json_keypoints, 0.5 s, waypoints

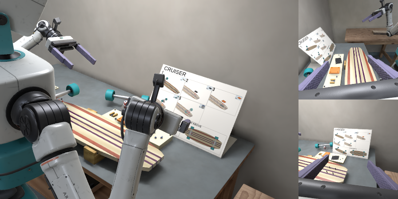R 364 -341 334, 81 41 -43, 36 -91 -19, 128. L 466 219 295, 14 -91 -39, -97 -20 11, 128. Base. Camera -233 -806 748, 67 60 -44, 69 -72 8
{"right": {"points": [266.9, -389.8, 385.3, 336.8, -273.3, 347.7, 390.5, -408.4, 320.1]}, "left": {"points": [449.1, 327.9, 341.1, 394.4, 203.7, 302.8, 538.5, 233.5, 286.5]}, "base": [0.0, 0.0, 0.000]}

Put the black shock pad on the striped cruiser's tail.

{"right": {"points": [267.4, -390.1, 385.2, 337.3, -273.6, 347.4, 390.9, -408.8, 319.8]}, "left": {"points": [448.9, 327.9, 341.1, 394.5, 203.6, 302.7, 538.5, 233.8, 286.5]}, "base": [18.2, -2.6, -0.290]}
